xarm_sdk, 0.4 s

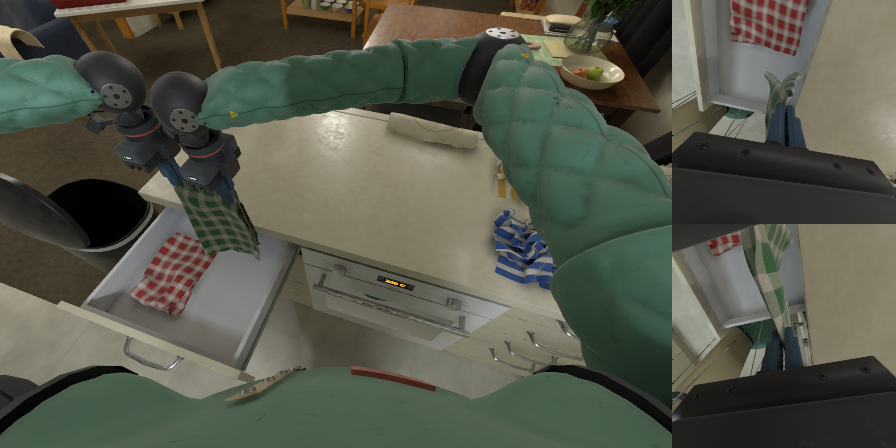R 514 230 1134, 0 0 -100, 95 -30 0, 5. L 553 350 1144, 0 0 -100, 96 -30 0, 2. Base. Head 0 55. Camera 131 3 1579, 57 0 -82, 0 -100 0
right.set_servo_cartesian([514.3, 229.7, 1133.9, 179.8, -0.3, 72.5])
right.set_gripper_position(37)
left.set_servo_cartesian([553.4, 350.3, 1143.7, -179.8, -0.1, 72.8])
left.set_gripper_position(17)
base.move(0.0, 0.0, 0.0)
head.move(-0.1, 54.9)

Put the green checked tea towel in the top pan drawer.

right.set_servo_cartesian([514.9, 230.5, 1087.9, 179.8, -0.2, 72.6])
right.set_gripper_position(51)
left.set_servo_cartesian([553.5, 351.4, 1098.1, -180.0, 0.0, 72.9])
left.set_gripper_position(16)
